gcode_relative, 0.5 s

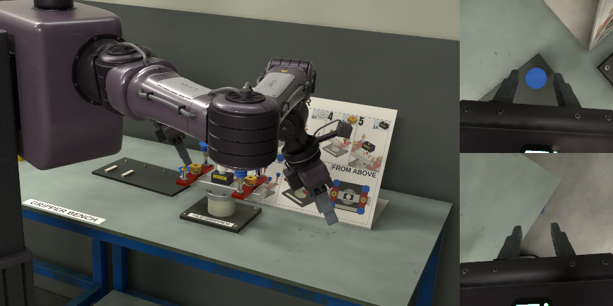R 393 -404 183, 37 -20 -91, -49 -87 0, 43. L 519 223 72, 37 -16 -91, -40 -92 0, 52. Base. Camera -486 -1145 714, 61 71 -35, 77 -64 3

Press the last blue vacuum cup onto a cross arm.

T2 G91 G1 X-0.7 Y-1.0 Z-35.3 A0.1 B0.2 C0.1 S52.4
